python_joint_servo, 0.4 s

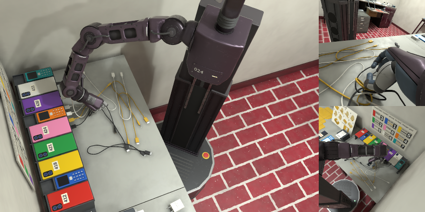R joints 33 71 -92 64 139 -67 -115, 191 -406 67, -42 4 -91, 10 99 0, 6, tips 15 26 90, 15 53 91, 6 36 62, -8 34 55, -18 33 50. Torso joints 840. Base. Camera 958 -8 1450, -53 -9 -84, -35 93 12
arm.servo_j([0.569, 1.245, -1.610, 1.115, 2.429, -1.161, -2.013])
arm.gripper.move(0.006)
arm.move_thumb(0.015, 0.026, 0.090)
arm.move_index(0.015, 0.053, 0.091)
arm.move_middle(0.006, 0.036, 0.062)
arm.move_ring(-0.008, 0.034, 0.055)
arm.move_little(-0.018, 0.033, 0.050)
torso.move(0.840)
base.move(0.000, 0.000, 0.000)

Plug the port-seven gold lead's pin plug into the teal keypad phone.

arm.servo_j([0.570, 1.246, -1.610, 1.118, 2.428, -1.160, -2.011])
arm.move_index(0.014, 0.053, 0.091)
arm.move_ring(-0.008, 0.034, 0.056)
arm.move_little(-0.018, 0.033, 0.049)
base.move(0.000, 0.001, -0.196)
